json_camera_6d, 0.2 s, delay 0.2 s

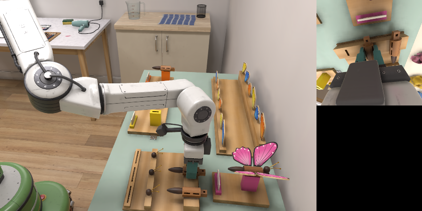R 96 188 766, 1 83 56, -9 56 -82, 26. Base. Camera 638, -2 -83 -56
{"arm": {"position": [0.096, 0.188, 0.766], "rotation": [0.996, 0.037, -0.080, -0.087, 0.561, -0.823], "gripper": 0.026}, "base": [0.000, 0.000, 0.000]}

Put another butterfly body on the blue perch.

{"arm": {"position": [0.095, 0.170, 0.754], "rotation": [0.996, 0.037, -0.081, -0.087, 0.561, -0.823], "gripper": 0.001}, "base": [0.000, 0.000, 0.000]}
